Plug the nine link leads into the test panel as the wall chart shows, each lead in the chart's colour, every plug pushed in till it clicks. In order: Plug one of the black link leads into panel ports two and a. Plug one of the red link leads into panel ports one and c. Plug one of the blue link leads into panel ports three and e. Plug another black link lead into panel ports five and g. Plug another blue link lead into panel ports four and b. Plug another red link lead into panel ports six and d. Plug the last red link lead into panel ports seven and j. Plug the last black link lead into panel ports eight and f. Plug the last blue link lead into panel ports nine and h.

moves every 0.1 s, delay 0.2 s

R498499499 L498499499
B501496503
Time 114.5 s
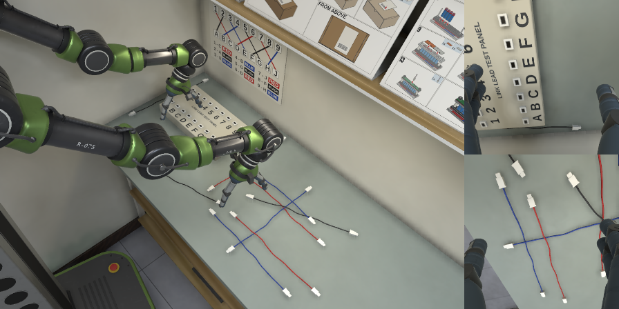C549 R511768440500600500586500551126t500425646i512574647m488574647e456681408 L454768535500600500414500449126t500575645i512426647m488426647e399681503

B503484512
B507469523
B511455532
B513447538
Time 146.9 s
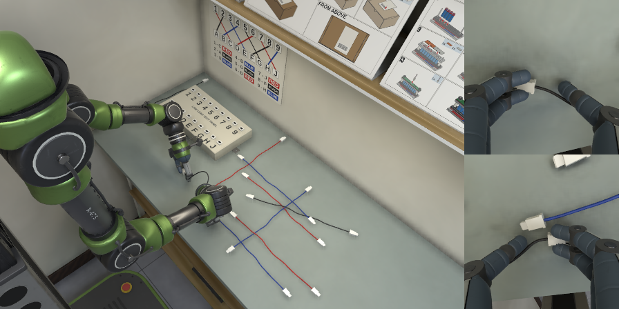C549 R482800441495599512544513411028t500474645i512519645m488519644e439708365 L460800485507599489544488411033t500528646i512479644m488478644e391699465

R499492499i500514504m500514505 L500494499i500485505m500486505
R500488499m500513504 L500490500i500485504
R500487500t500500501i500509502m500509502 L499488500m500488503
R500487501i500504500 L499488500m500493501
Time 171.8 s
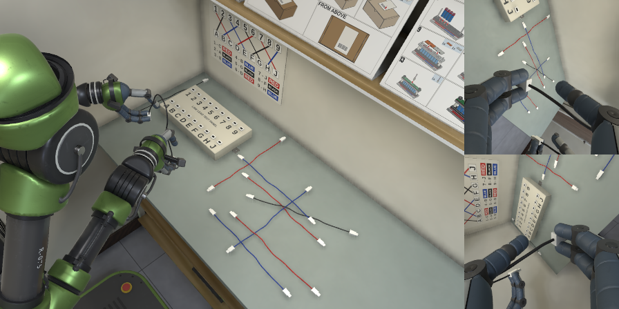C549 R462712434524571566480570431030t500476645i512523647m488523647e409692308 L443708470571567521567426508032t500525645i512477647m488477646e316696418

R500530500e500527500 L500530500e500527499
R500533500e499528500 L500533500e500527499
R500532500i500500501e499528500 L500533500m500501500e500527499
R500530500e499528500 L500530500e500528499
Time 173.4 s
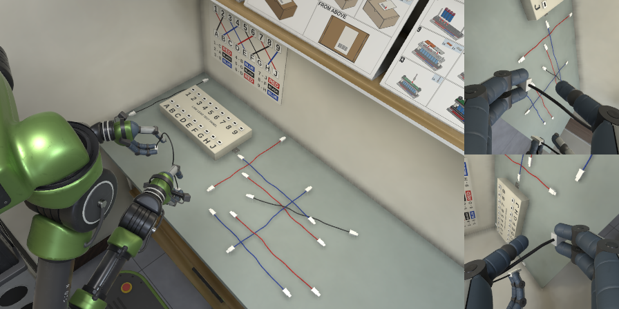C549 R462749434524571566480570431030t500476645i512523647m488523646e409726308 L443745470571567521567426508032t500525645i512476647m488476647e315730418

R500527500e500528500 L500527500e501528499
R500528500e500528500 L500527500i500499499e501528499
R500527500e500528500 L500527500e501528499
R500527500e500528500 L500528500m500501500e501528499
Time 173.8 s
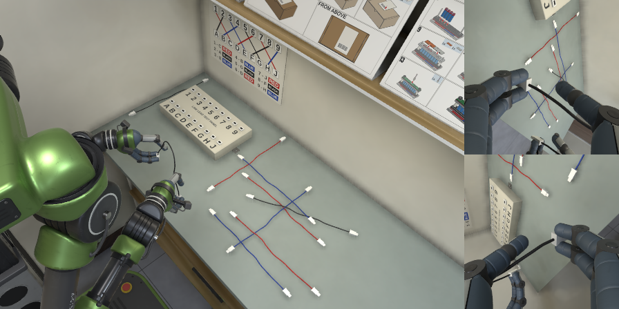C549 R462758434524571566480570431030t500476645i512523647m488523647e409736308 L443754470571567521567426508032t500525645i512476647m488477647e315739418

R500528500e500528500 L500529500i500499500e500528499
R500527500e500528500 L500528500e500528500
R500528500i500499500e500528500 L500528500e500528499
R500527500m500500499e500528500 L500527500i500499501e501528499
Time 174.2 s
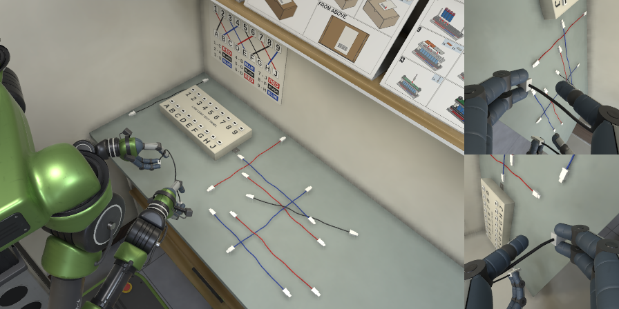C549 R462767434524571566480570431030t500476645i512523647m488523647e409745308 L443763470571567521567426508032t500525645i512476646m488477647e316749418

R500528500e500528500 L500527500e501528499
R500528500e500528500 L500527500e501528499
R500526500e500528501 L500526500e501528500
R500522500e500528501 L500522500e501528500
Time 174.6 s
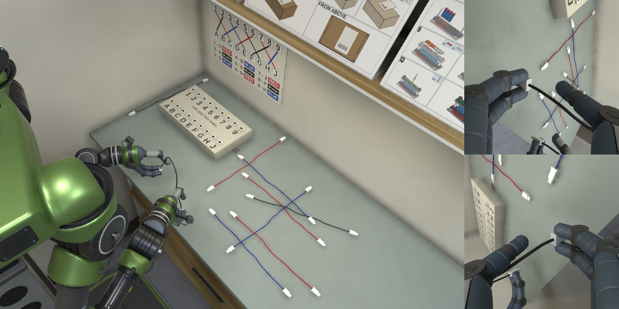C549 R462776434524571566480570431029t500476645i512523647m488522646e409754308 L443772470571567521567426508032t500525645i512476647m488477647e315758418

R500517500e500524501 L500517500e501524500
R500512501e500517501 L500512500e501517500
Lm500500499
hold
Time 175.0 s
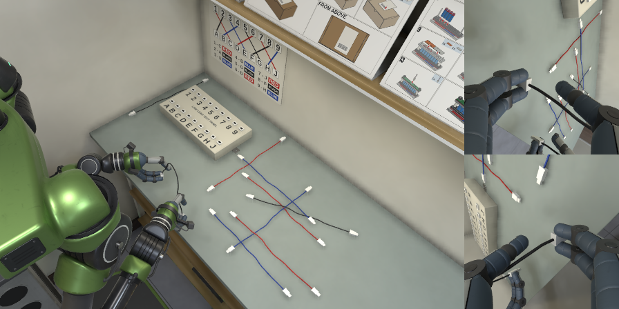C549 R462784434524571566480570431029t500476645i512523647m488523646e409763308 L443779470571567521567426508032t500525645i512476647m488477647e316767418

hold
hold
R501496510503498499500 L501499513500497499500m500501500
R502492522506496499500i500500499m500501500 L503497528501493498500
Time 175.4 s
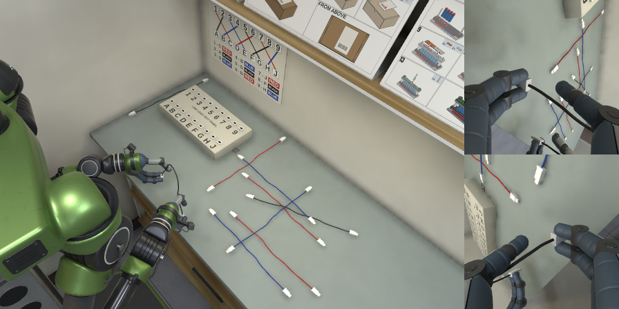C549 R462785434524571566480570431029t500476645i512523647m488523646e409765308 L443780470571567521567426508032t500525645i512476647m488476646e316769418

R504487536509494498500m500501501 L506494546501488496500
R506483545512492497500 L509492559502486495500
R506482548514492496500 L510490566502485495500
R506481548515492496500 L510488569502485495500
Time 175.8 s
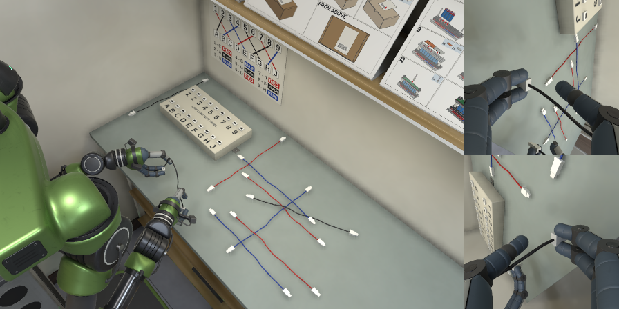C549 R463782442522567571484575435030t500476645i512523646m488523647e411768312 L444779479571565527564424513032t500525645i512476647m488476646e320771417

R506481547515494497500i500499500 L510487570502486495500
R507481547515495498500 L511486571503487495500i500499500
R508482548514496499500 L511485573503487495500m500502500
R509482550513497499500 L512484574502488495500
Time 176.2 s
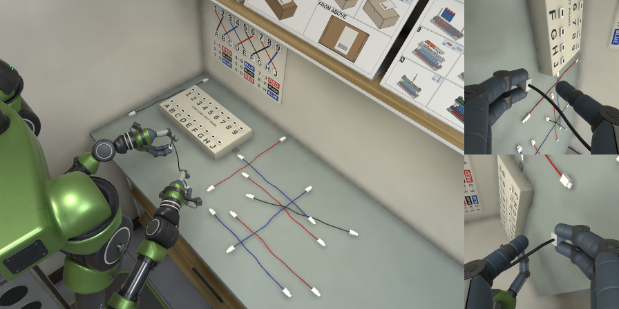C549 R465776458518553583492585447030t500476645i512523646m488523647e416775324 L448775502570560539557420521032t500525645i512476647m488476646e335777419

R509482552512499500500i500499500 L512484575502489495500
R510482554510501501500 L513484575501490496500
R512482554509507503500 L513485573501491497500m500501500
R514482553508512506500m500500499 L513486571500492498500
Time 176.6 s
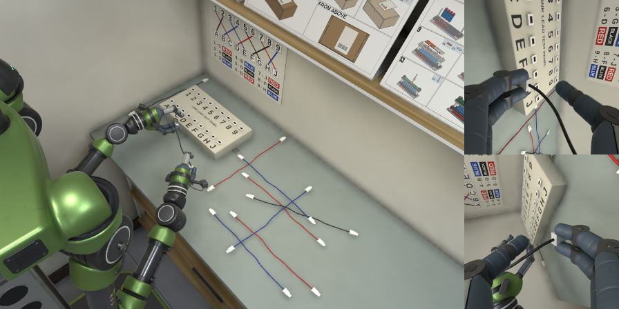C549 R468770474516541590494591460030t500476645i512523646m488523647e424780338 L452770526567555549549417526032t500525645i512476647m488477647e351782431

R515484549508518509500 L511489564499493499500
R516485546507522512500 L510491559498494499500
R517485548506525513500 L511495556497494499500
R517485553503527513500 L512497557497495500500
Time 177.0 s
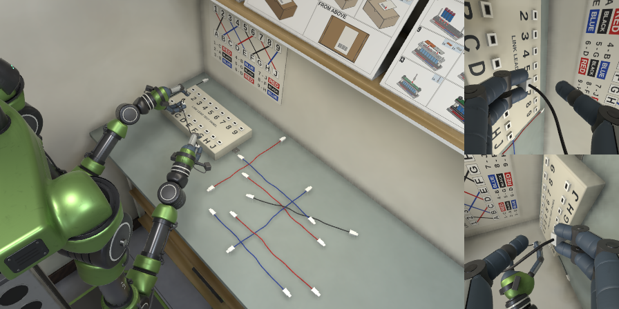C549 R473764492525533591483594470030t500476645i512523646m488523646e431783354 L456766550564554555545416530032t500525645i512476647m488476647e364782447

R516484562497527510500 L512502556495495501500
R515483569489526508500 L512507552494496502500
R514483574480522506500 L510513542493497503500
R513484573475517505500i500499501m500500501 L508517533493498503500
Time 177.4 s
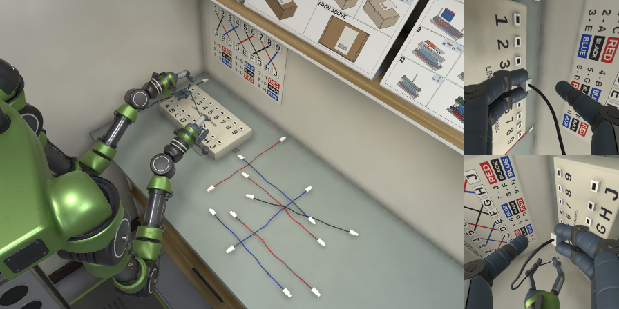C549 R479760510546536581463591480030t500476645i512523646m488523646e435781376 L460766568561557555543418537032t500525645i512476647m488476647e373780461

R510486563475511503500 L506518521494498503500
R508489548478507502500 L505516512495499502500
R505493528486503502500i500499500 L503510504
R503496513
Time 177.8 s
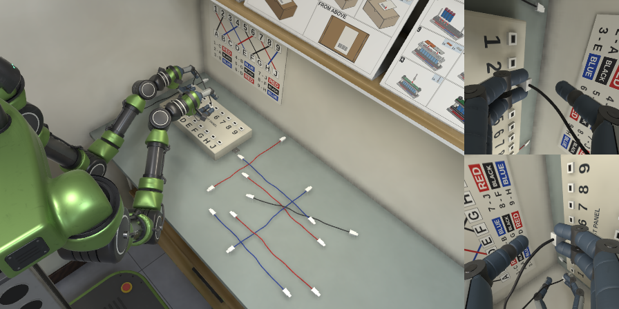C549 R483756533558557559454582466030t500476645i512523647m488523647e436767409 L462772580558563552545422544032t500525645i512476647m488477647e379776471

R501498503498500501500
Ri500500499 Lm500501499
hold
L500500499
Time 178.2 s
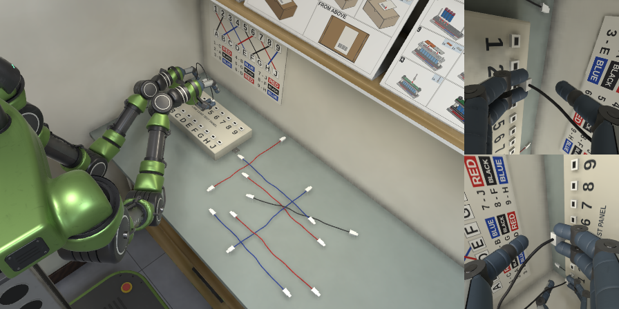C549 R484755538558563552452578460029t500476645i512522647m488523647e437759420 L463774580557564551545423546032t500525645i512476647m488477647e379775473

Rm500501499
Li500499500
hold
hold
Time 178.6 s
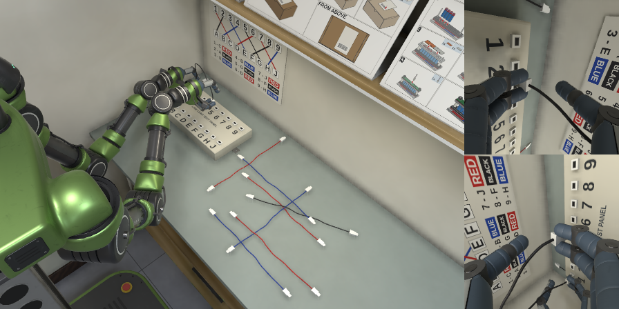C549 R484755539558563552452578459030t500476645i512523647m488523647e437759420 L463774580557564551545423546032t500525645i512476647m488477646e379775473

hold
hold
L500499499m500500501
L503502502502500500500
Rm500500501 L507505506503499500500
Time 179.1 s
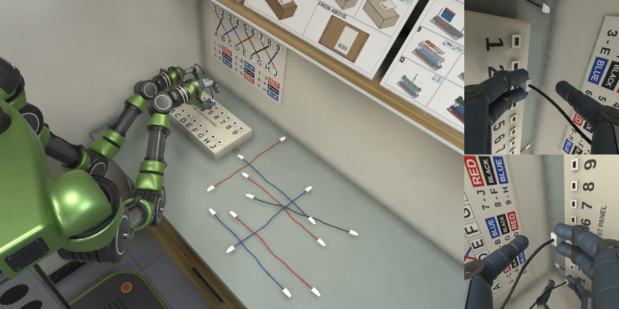C549 R484755539558563552452578460030t500476645i512523646m488523646e437759420 L463774580557564551545423546032t500525645i512477646m488477646e379775473

L510507509505499500500m500501500
L511508509505499499500
L508508506
L504508503
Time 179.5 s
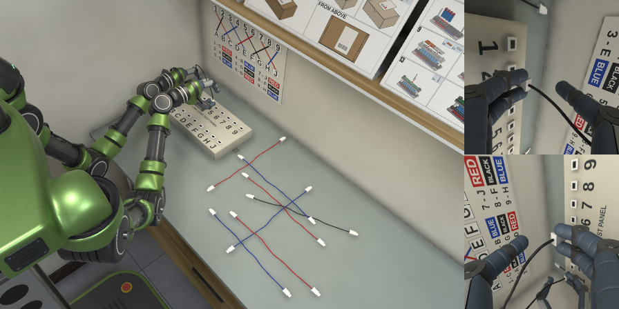C549 R484755538558563552452578460030t500476645i512523646m488523647e437759420 L465776583557562554545422543032t500525645i512476646m488476647e380774474

L501506500501500500500
L500503499m500501499
hold
hold
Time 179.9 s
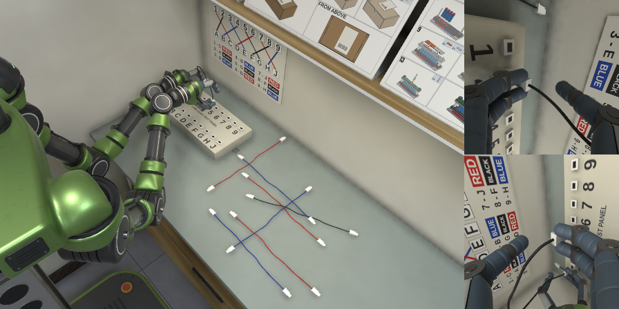C549 R484755539558563552452578460030t500476645i512523646m488523647e437759420 L467779584557561555544421541032t500525645i512476646m488476647e381774474

hold
L500499499
hold
L500499498m500501500
L500499498
Rm500500499 L500500498
L500501498i500500501
L500502498
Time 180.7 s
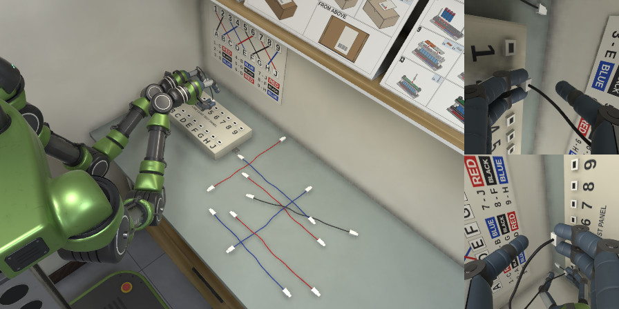C549 R484755539558563552452578459030t500476645i512523646m488523647e437759420 L467779584557561555545421541032t500525645i512476646m488476646e381774474

Ri500500501 L500502499
L500503499
L500504499i500499500
Rm500500501 L500504498
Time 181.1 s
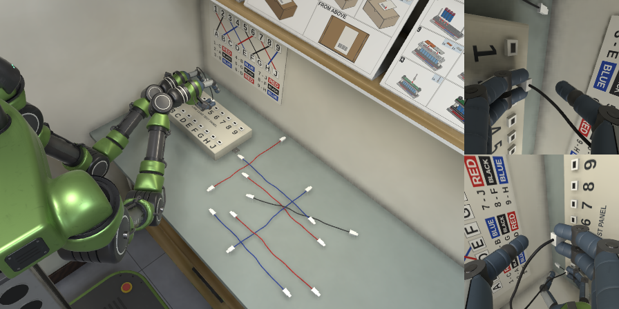C549 R484755539558563552452578460030t500476645i512523646m488523646e437759420 L467780584557561555545421541031t500525645i512477647m488477646e381774474

hold
Li500497500m500498501
Ri500500499 Li500496501
L500501499i500495501m500497501
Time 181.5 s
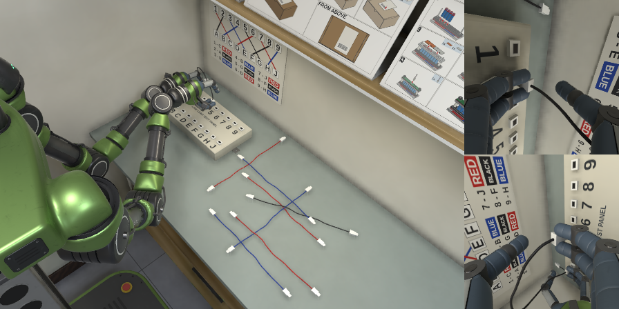C549 R484755538558563552452578460030t500476645i512523647m488523647e437759420 L467781584557561555545420541029t500525645i512479646m488479646e381774474

Li500494501m500496501
L500501499
Li500494501m500495501
Rm500500499
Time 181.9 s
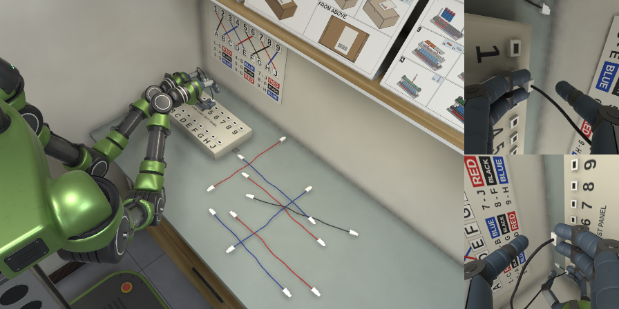C549 R484755538558563552452578460030t500476645i512523647m488523647e437759420 L467781584557561555545421541029t500525645i512479646m488479646e381774474

Li500494502m500495502
Li500493502m500495502
Lm500494502
Lt500489500
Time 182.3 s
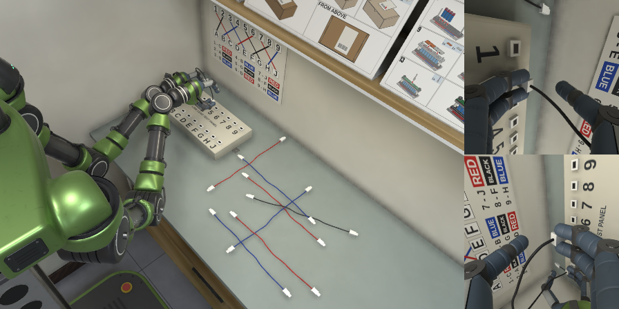C549 R484755538558563552452578460030t500476645i512523646m488523646e437759420 L467781584557561555545420541030t500525645i512478646m488478646e381774474

Lt500477495m500495501
Lt500477495
Lt500480494
hold
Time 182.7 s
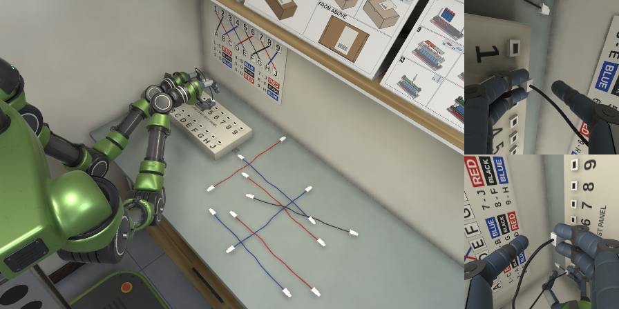C549 R484755538558563552452578460030t500476645i512523646m488523646e437759420 L467781584557561555544420541022t500516645i512477646m488478647e381774474

Rm500500501
Li500495501
Ri500500501 Lm500497501
hold
